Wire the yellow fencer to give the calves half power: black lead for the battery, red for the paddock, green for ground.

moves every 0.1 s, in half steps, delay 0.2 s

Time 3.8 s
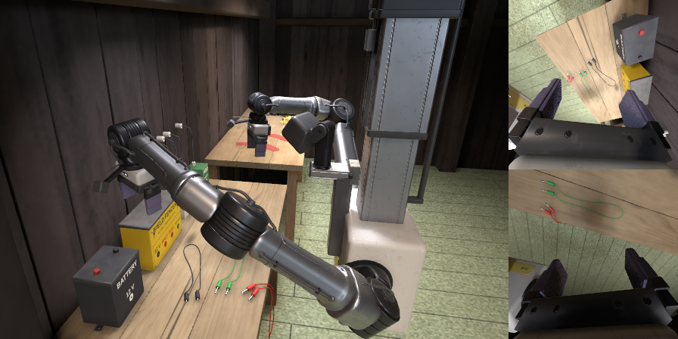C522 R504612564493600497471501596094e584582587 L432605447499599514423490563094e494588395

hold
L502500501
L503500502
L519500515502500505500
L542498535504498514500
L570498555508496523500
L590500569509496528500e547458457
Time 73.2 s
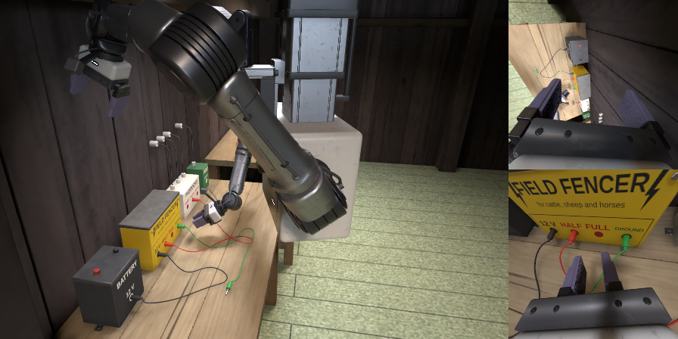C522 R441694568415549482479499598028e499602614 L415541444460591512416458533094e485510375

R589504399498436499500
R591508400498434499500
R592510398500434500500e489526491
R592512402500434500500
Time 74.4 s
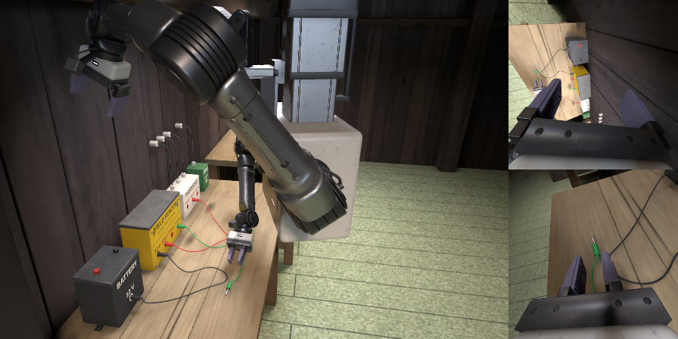C522 R484704516477548415403500526028e495619608 L415541444460591512416458533094e485510375

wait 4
R498500499
hold
hold
hold
R497502496500498500500
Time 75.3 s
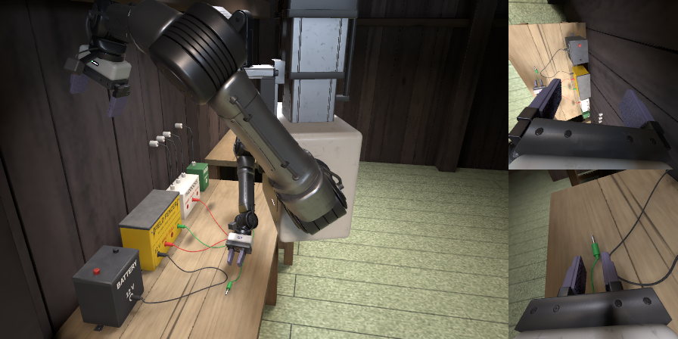C522 R484706516477548415403500526028e494620607 L415541444460591512416458533094e485510375

R494506485
R489518459500494500500
R484532438502488501500
R481542439502488501500
R486546455500492500500
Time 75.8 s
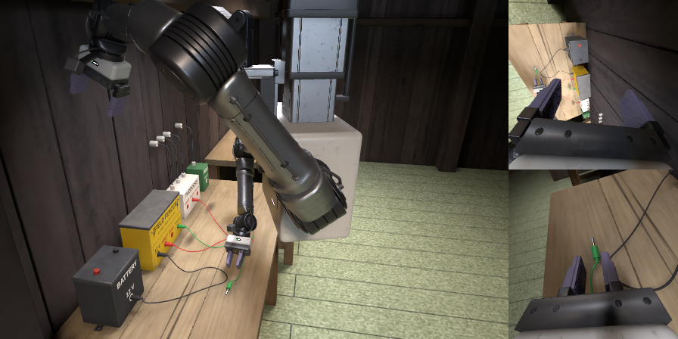C522 R483707512479548415403500524028e493623605 L415541444460591512416458533094e485510375

R496540479
R499528493
hold
R499504502
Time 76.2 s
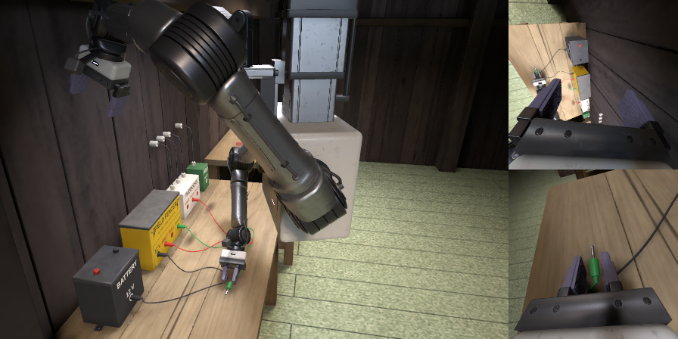C522 R480716502484548414402500518028e488633597 L415541444460591512416458533094e485510375

hold
R500500500500500500472
hold
hold
hold
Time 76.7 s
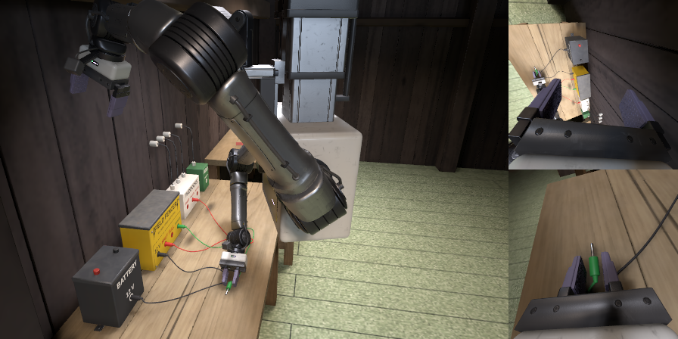C522 R480718502484548414402500518028e487634597 L415541444460591512416458533094e485510375

hold
hold
hold
hold
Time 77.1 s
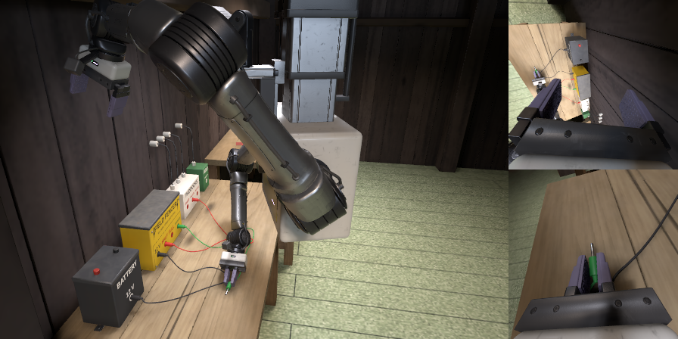C522 R480718502484548414402500518015e487634597 L415541444460591512416458533094e485510375

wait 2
Le491510495
Le477524487
Le465536480
Le460540482
Le460542485
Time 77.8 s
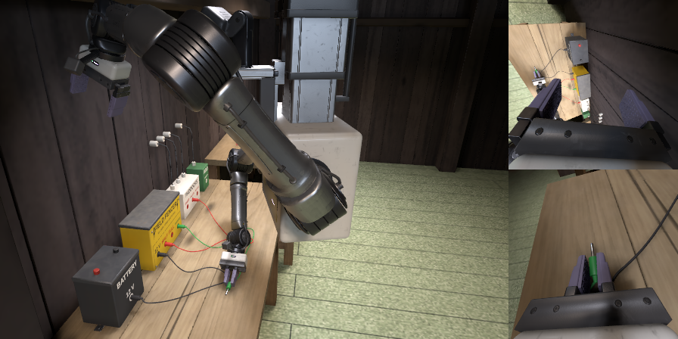C522 R480718502484548414402500518015e488634597 L415541444460591512416458533094e483512374

Le461542487
R499488502 L505504507e467534493
R499464502 L519508524503502499500e480516503
R496436516502504501500 L537516548504504497500
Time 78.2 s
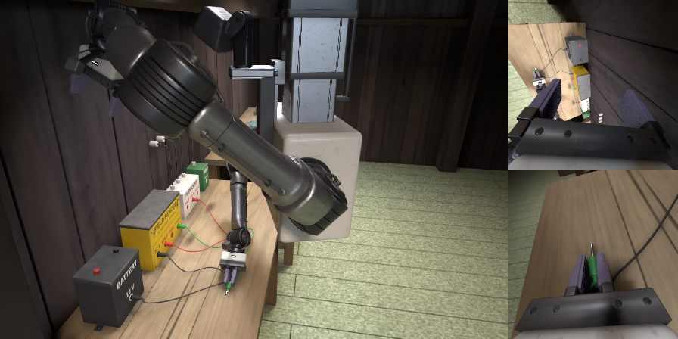C522 R480717502484548414402500518015e488634597 L415541444460591512416458533094e475520370

R494412543503508502500 L558526576507504495500
R490408575506514506500 L571534597508504493500
R484422601507520508500 L578536606511506492500
R481436615509524509500 L580534607511506492500e492484555
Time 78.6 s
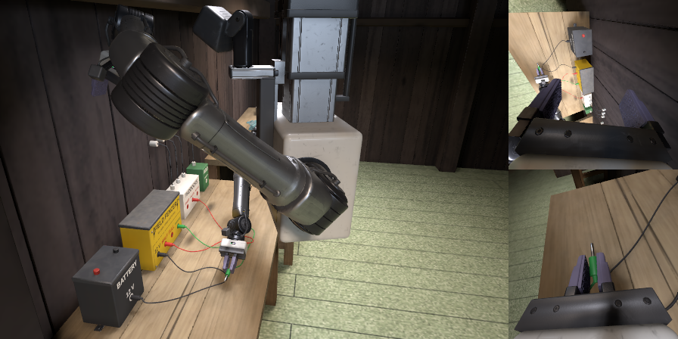C522 R479703508481550416402499522015e492626604 L424545456462591517415458533094e472522373

R480444622509524509500 L579534604510506494500
R478446625509524509500 L579534604510506494500
R480448626509524509500 L577536603511506492500e479498571
R480450626510526510500 L566532590508504493500e472512567
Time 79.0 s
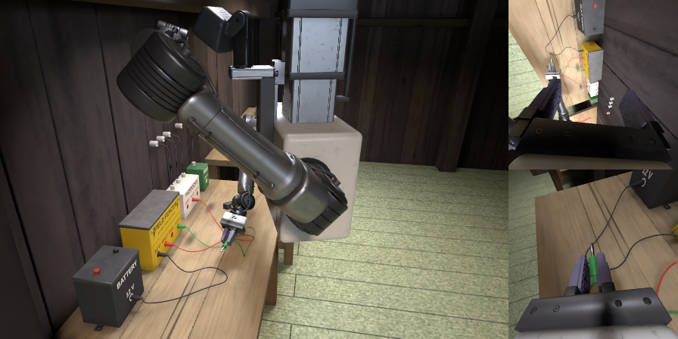C522 R475690532464553424408491537015e500602615 L441552478467591525415460534094e470519384

R479454628510526510500 L550522567507504495500
R479456628510526510500 L530512540
R479456628509526509500 L514506517
R480458629509526509500e524434495
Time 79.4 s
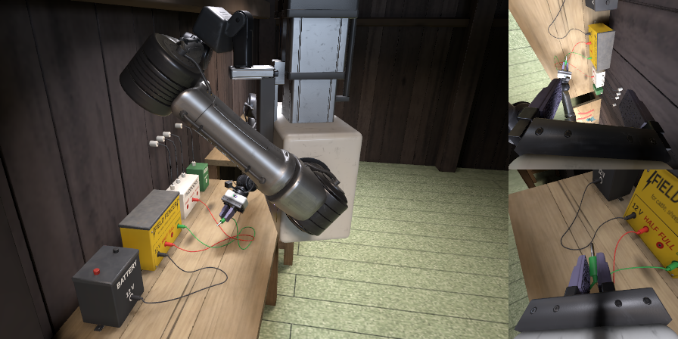C522 R471679559447555436417481552015e506580617 L453558494471591531414461534094e465519398

R479460631510526510500 L500500500
R479462631510526510500
R480464633510526510500
R480466633510526510500
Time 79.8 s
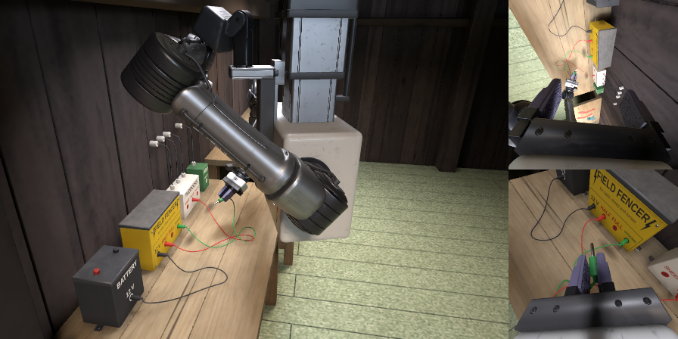C522 R467670586433555451429472565015e510566616 L454558496471591531414461534094e465519400

R480466633510526510500
R480468633510526510500
R479472635510528510500
R479474635510528510500
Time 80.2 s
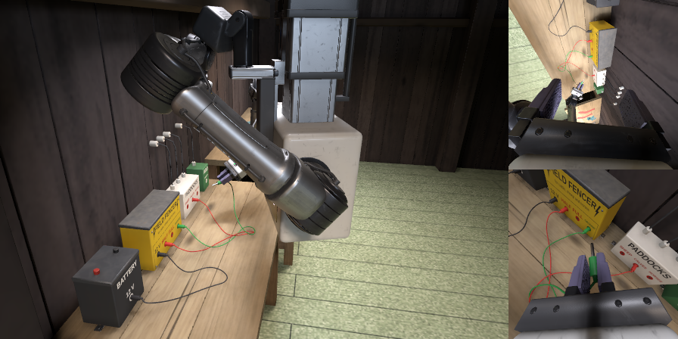C522 R463663614421553468444463574015e512559615 L454558496471591531414461534094e465519400

R481478636513528510500e506520506
R481480636513528510500
R483482637510528510500
R481484636510528510500
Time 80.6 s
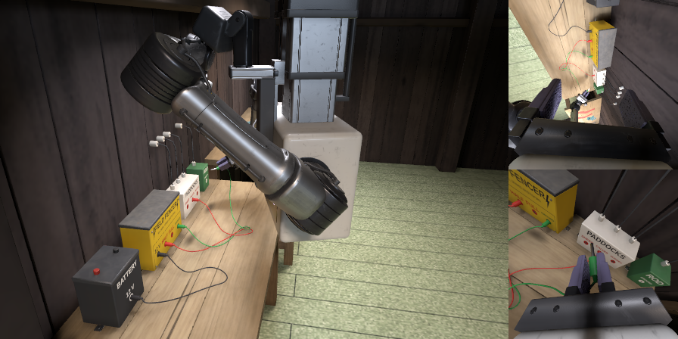C522 R459658642413548488462453580015e512561615 L454558496471591531414461534094e465519399

R482486634510528510500
R484490617509524508500
R488494587508520507500
R492498555505514503500
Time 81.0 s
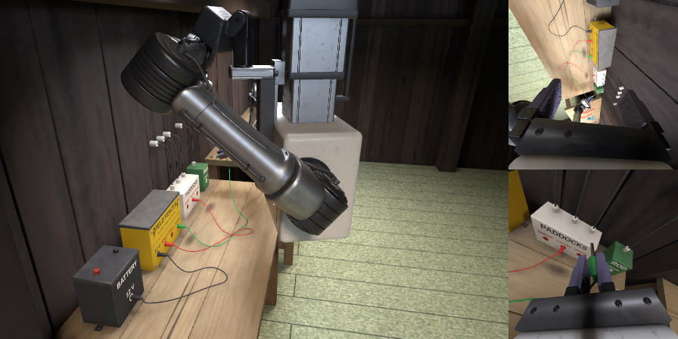C522 R455654670410542507481445582015e510569617 L454558496471591531414461534094e465519399

hold
R499502506
hold
hold
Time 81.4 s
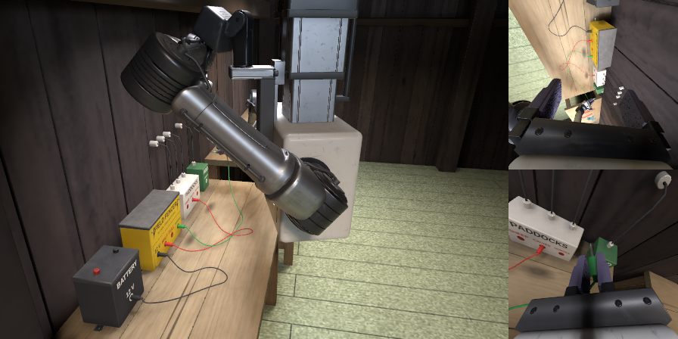C522 R454653680410540515488443581015e508576617 L454558496471591531414461534094e465519399

hold
hold
R500504500
hold
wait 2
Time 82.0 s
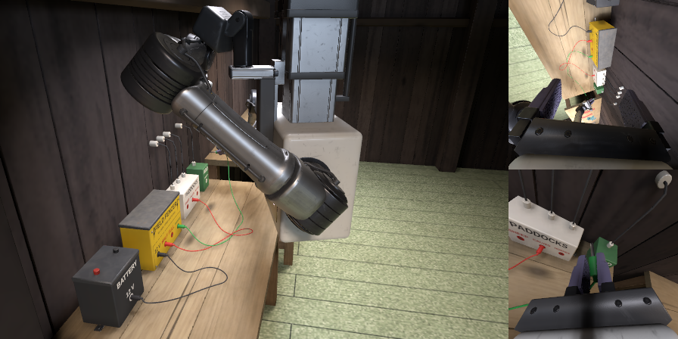C522 R454653680410540515488443581015e508576617 L454558496471591531414461534094e465519400

hold
Le491510500
Le476526502
Le465540505
Le462546506
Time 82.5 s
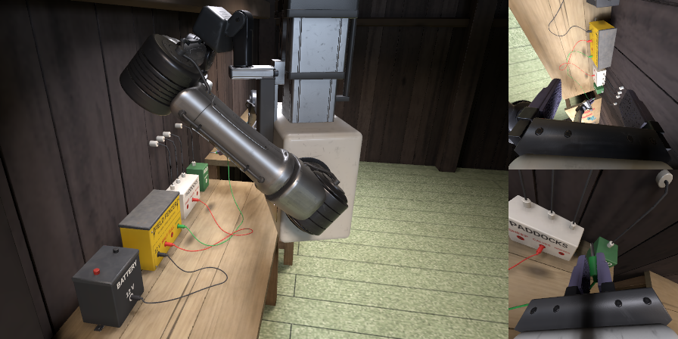C522 R454653680410540515488443581015e508576617 L454558496471591531414461534094e465520400

Le474536506
hold
hold
hold
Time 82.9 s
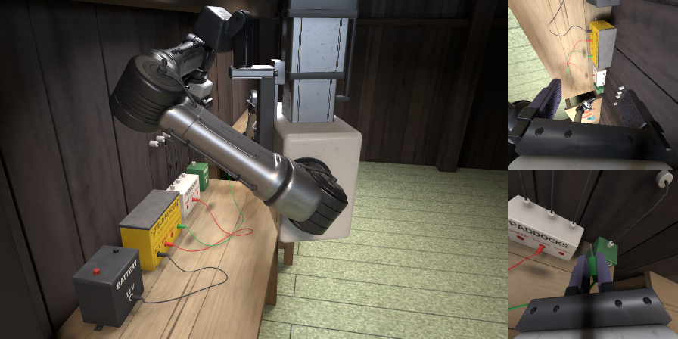C522 R454653680410540515488443581015e508576617 L454558496471591531414461534094e458528401

B503499498
B511496490
B525492479
B539489468
B550487460
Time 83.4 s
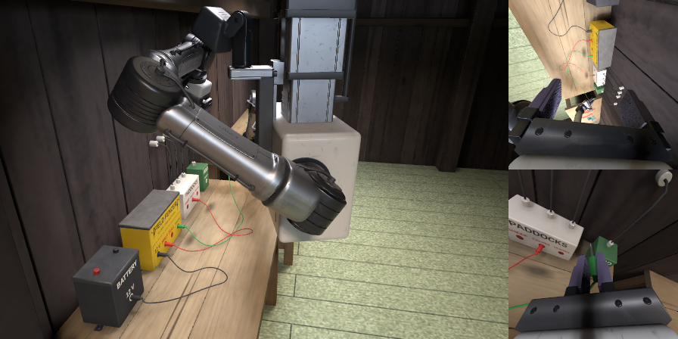C522 R455654681410540516489443581015e508576618 L453558497472591531415461535094e456528402

B557485454
B561486450
B561489450
B557492454
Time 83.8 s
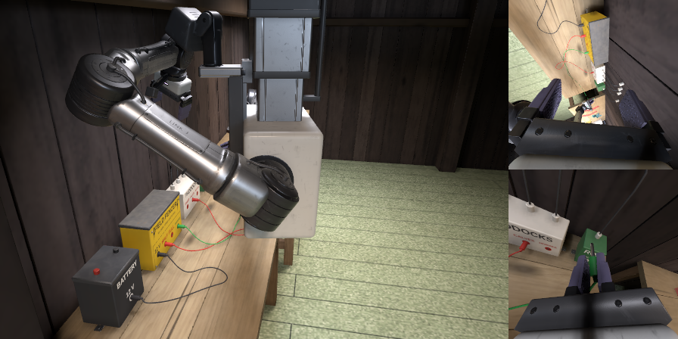C522 R459654692412540526498443582015e505576623 L437558508475591534419461544094e429528414

B548495461
B537497470
B523499481
B509500493
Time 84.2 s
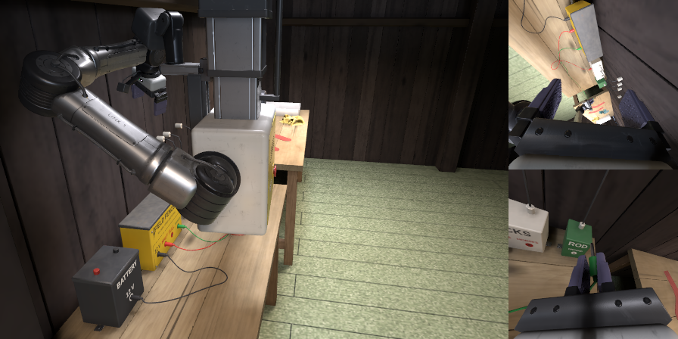C522 R464653701416540537509443581015e502576627 L419558522480591537426461555094e399528430

hold
hold
hold
hold
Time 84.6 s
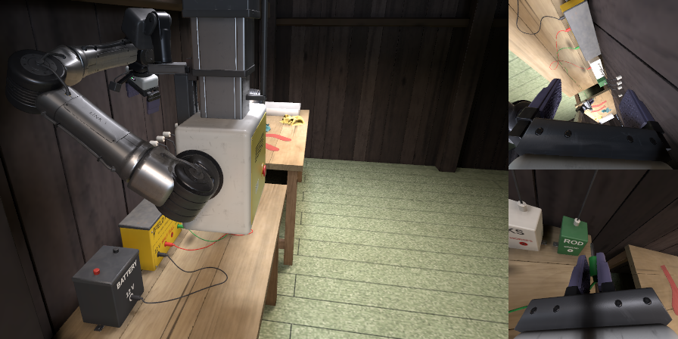C522 R466653703418540540512443581015e501576627 L415558526481591538428461557094e391528434

hold
hold
hold
R500504500 L500504500
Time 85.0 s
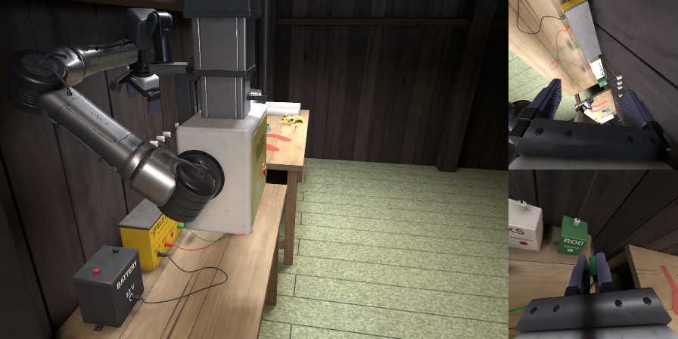C522 R467653703418540540512443581015e501576627 L415558526481591538428461557094e391528434

R500514500e500514500 L500514500e500514500
R500526500e500526500 L500526500e500528500
R501538498e500538500 L500538500e500540500
R500546500e500546500 L500546500e500544500
R500556500e497556501 L500556500e497550501
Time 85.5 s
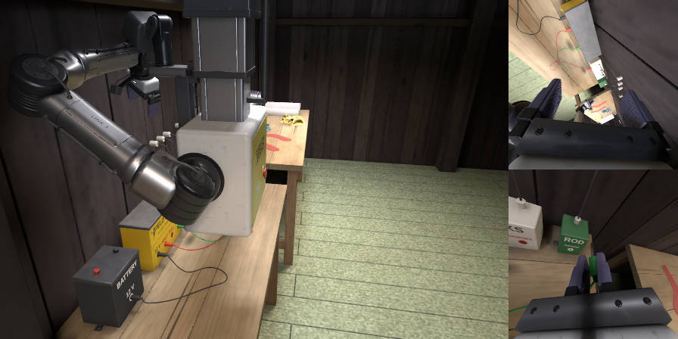C522 R466656703418540540512443581015e501579627 L415561526481591538428461557094e391531434

R500554500e497554501 L500554500e497548501
R500546500e500546500 L500546500e498544499
R499540502e500540500 L500540500e500540500
R500538500e500538500 L500536500e500538500
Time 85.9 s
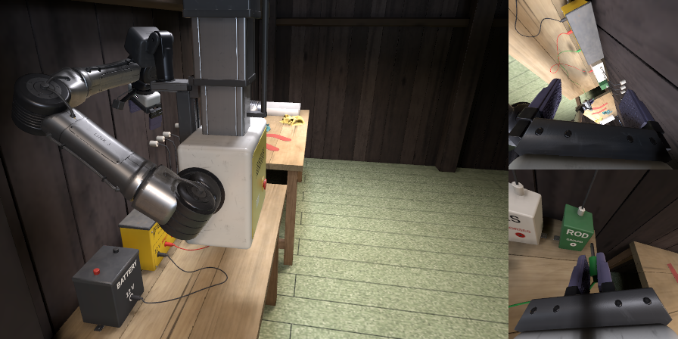C522 R467667703418540540512443581015e500590628 L415572526481591538428461557094e391541434

R500536500e500536500 L500536500e500538500
R500538500e500538500 L500540500e500540500
R500538500e500538500 L500540500e500540500
R500540500e500540500 L500540500e500540500
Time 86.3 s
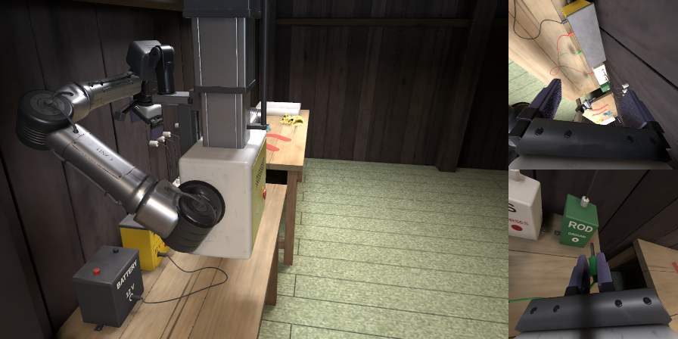C522 R466675703418540540512443581015e500598628 L415580526481591538428461557094e391549434

R500540500e500540500 L500540500e500540500
R500542500e500542500 L500540500e500540500
R500538500e500538500 L500538500e501538498
R500538500e501538498 L500538500e503538499
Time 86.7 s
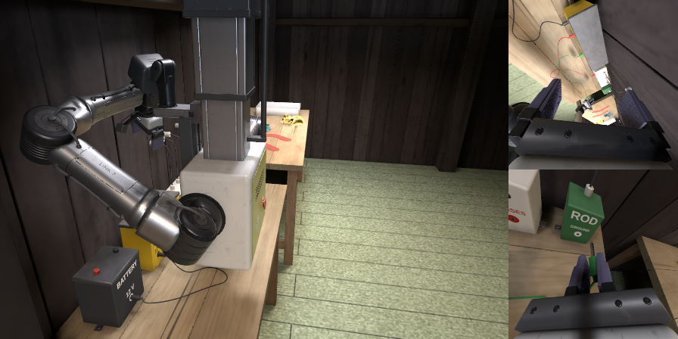C522 R466685703418540540512443581015e500609628 L415590526481591538428461557094e391560434

R502540501e503540499 L500540500e500542500
R500540500e500542500 L500540500e500542500
R500534500e501534498 L500534500e502540501
R500524500e503524499 L500524500e504532500
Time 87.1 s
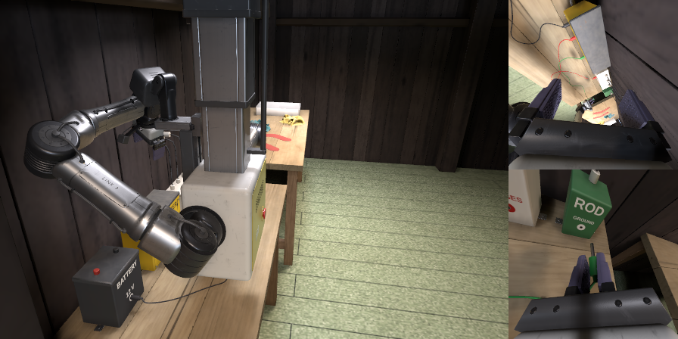C522 R466692703418540540512443581015e501615628 L415597526481591538428461557094e391566434

hold
R500502500
hold
hold
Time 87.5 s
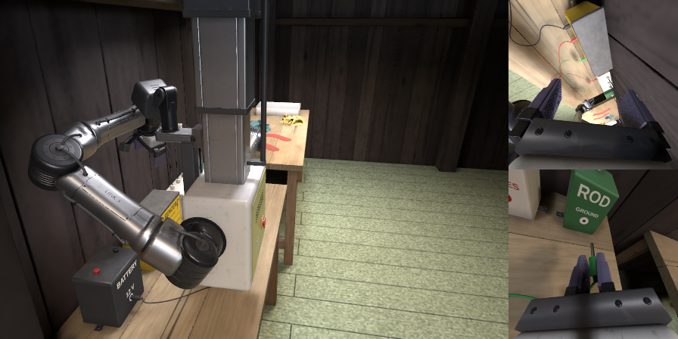C522 R467697703418540540512443581015e501620627 L415602526481591538428461557094e391572434

hold
R489508503
R474518506
R449536508
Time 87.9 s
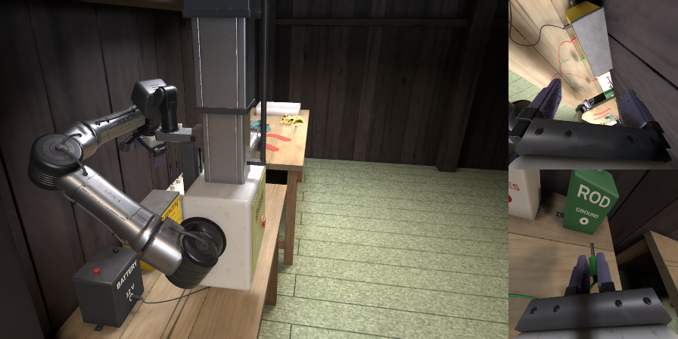C522 R467697703418540540512443581015e501620627 L415602526481591538428461557094e391572434

R432550510500502500500
R432544510
R447528509
R466510508
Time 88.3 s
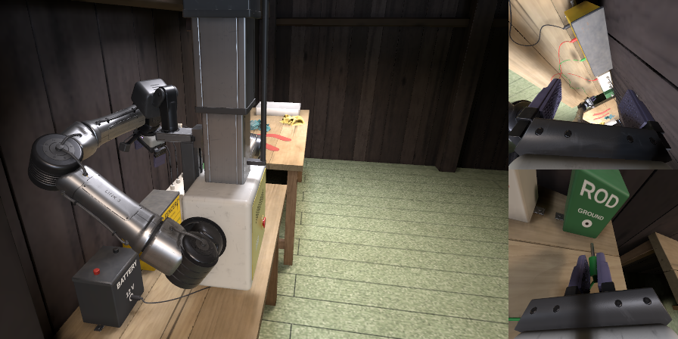C522 R457704705418540540512443581015e498628628 L415602526481591538428461557094e391572434

R479504504
R488500500
R495500502
R497500501
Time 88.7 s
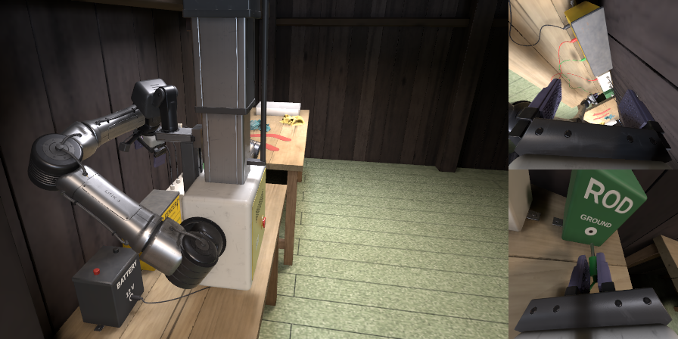C522 R449707706418540541512443581015e496633628 L415602526481591538428461557094e391572434

hold
hold
hold
hold
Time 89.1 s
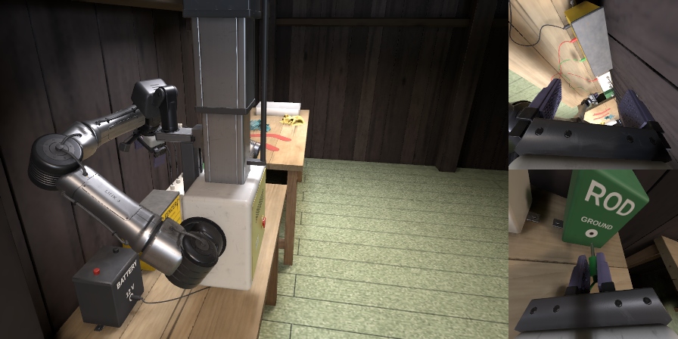C522 R448708706418540541512443581015e495633628 L415602526481591538428461557094e391572434

hold
R502498501
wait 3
R487500502499502502500
R476500505501502503500
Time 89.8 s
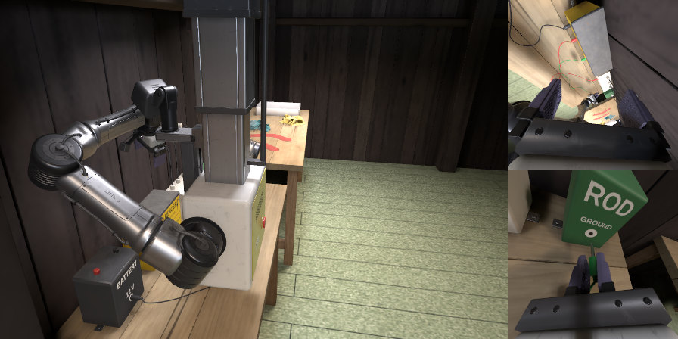C522 R448707706418540541512443581015e495633628 L415602526481591538428461557094e391572434

R471500507
R476500505
R479500504
R480500503
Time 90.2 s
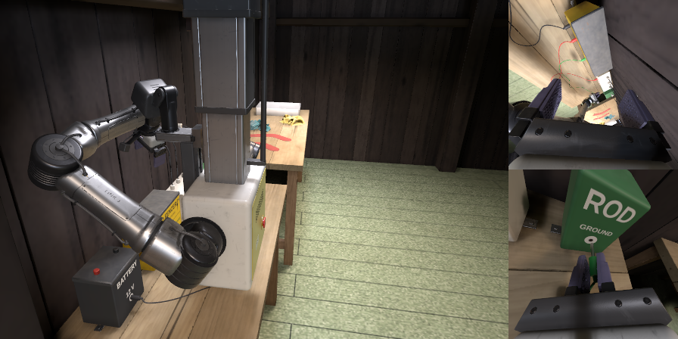C522 R444707707418539542514442581015e494635628 L415602526481591538428461557094e391572434

R487500502
hold
hold
hold
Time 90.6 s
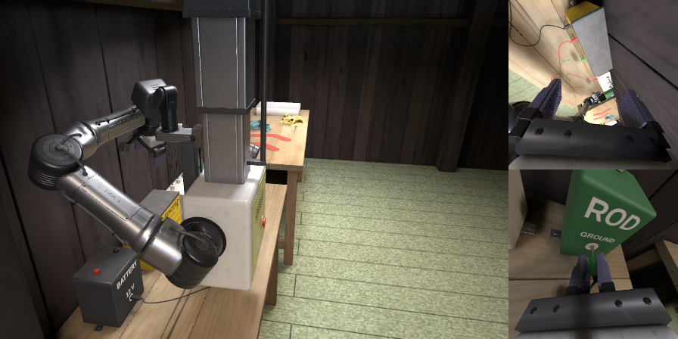C522 R441707708418539541513443581015e493636628 L415602526481591538428461557094e391572434

R495498502
R487498502
R477498503501500503500
R470498504500498504500
R464498503499498506500
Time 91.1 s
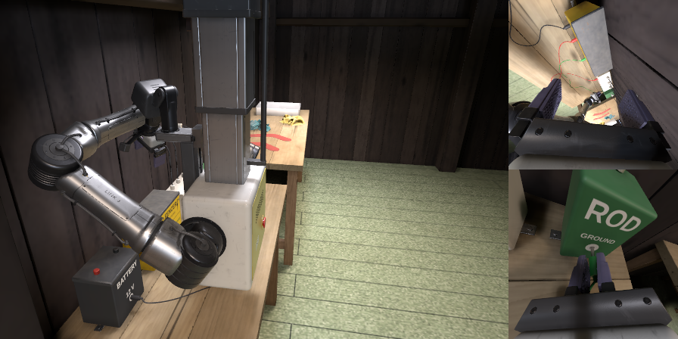C522 R440707708418539542513443581015e493636628 L415602526481591538428461557094e391572434

R462496502
R460496503
R462496502502498505500
R471496502
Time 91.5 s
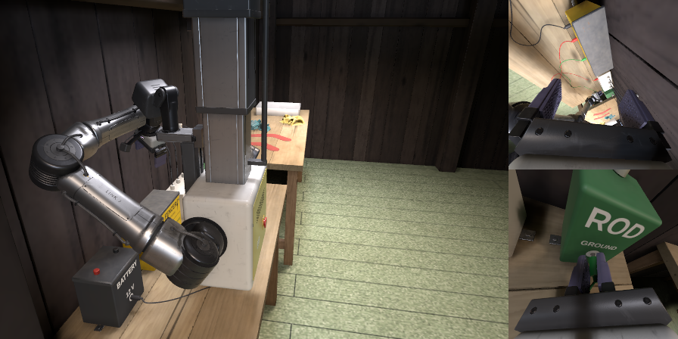C522 R436708708418539541514443581015e492638628 L415602526482591538428461557094e391572434

R474496501
R490498501501498503500
R503498502500500500500
R506498501
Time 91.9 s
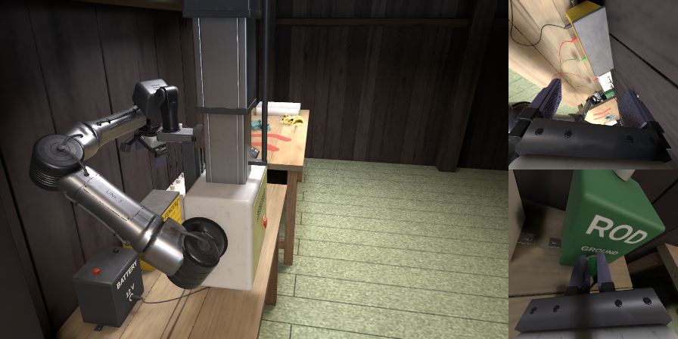C522 R435707708418539542514443581015e491639628 L416602525482591538428462557094e391572434

hold
hold
R502498501500500500514
hold
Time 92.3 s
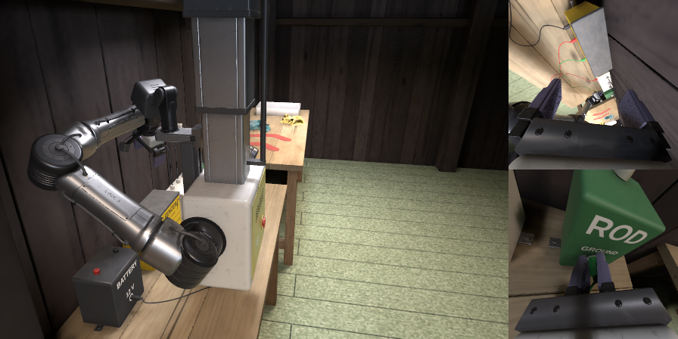C522 R435707708418539541513443581015e491638628 L414602526481591538427461557094e391572434

hold
hold
hold
R498502499
R499500497
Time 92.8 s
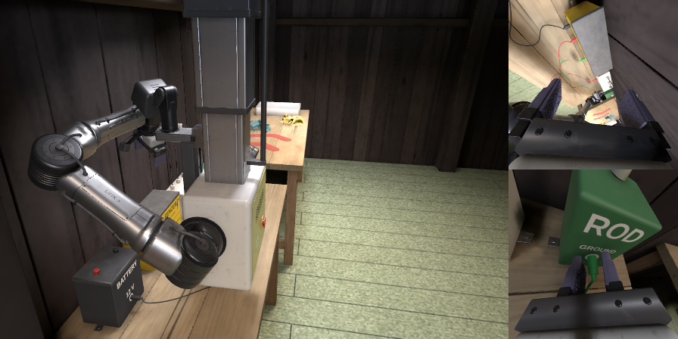C522 R436707709418539542514443581029e492638628 L415602526481591538428461557094e391572434

R505490491
R514476483
R530452467497504501500
R543432456493510501540
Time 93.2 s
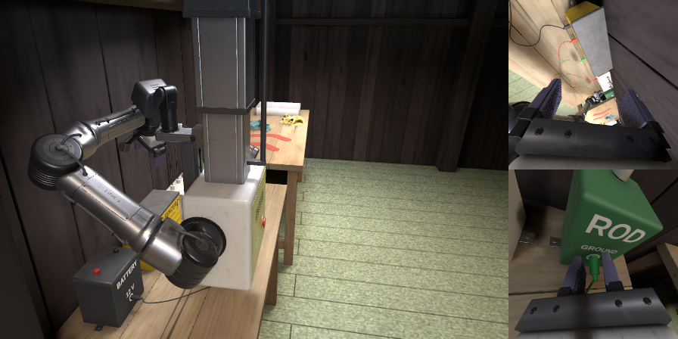C522 R436707708418539542514443581029e493636628 L415602526481591538428461557094e391572434

R555418455487518499540e565376479
R559416460480524498540e562382471
R562418464478530499540
R558424466478530499540
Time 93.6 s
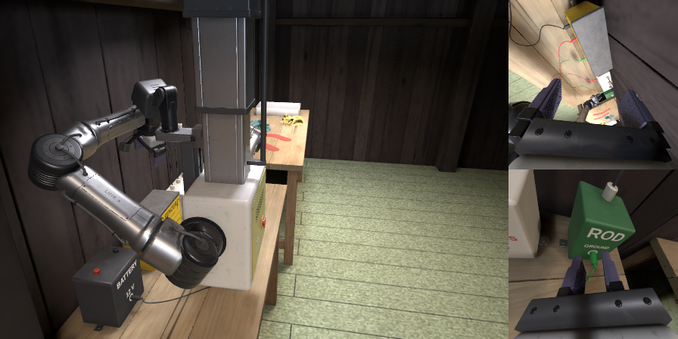C522 R444694700421541546520447582034e502616627 L415602526481591538428461557094e391572434

R545440473482524499540
R530458483487516499534
R514478492 L500500500
hold
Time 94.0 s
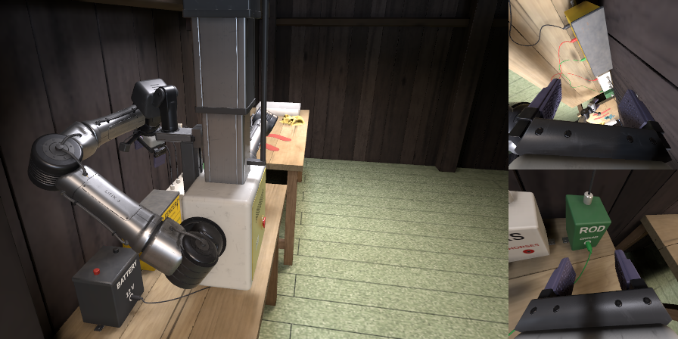C522 R456678693432549554536458583070e513595619 L415602526481591538428461557094e391572434

hold
R500500500500500500500
hold
hold
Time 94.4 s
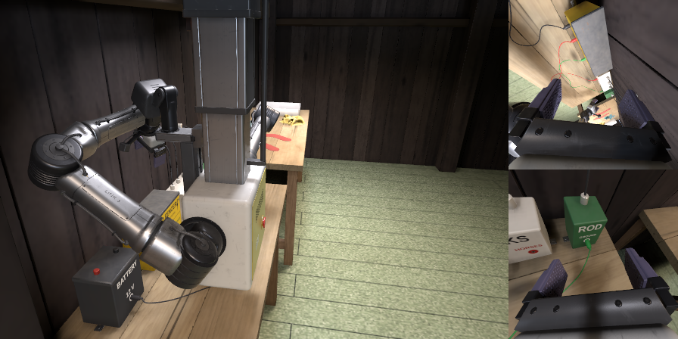C522 R457676692433551555539461584094e514592617 L415602526481591538428461557094e391572434

hold
hold
hold
hold
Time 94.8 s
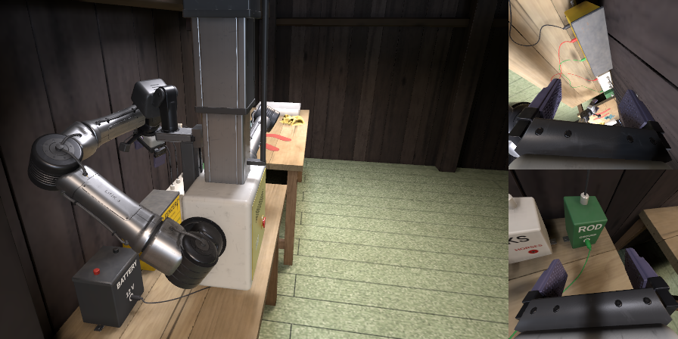C522 R457676692434551555539461583094e514592617 L415602526481591538428461557094e391572434

hold
hold
hold
hold
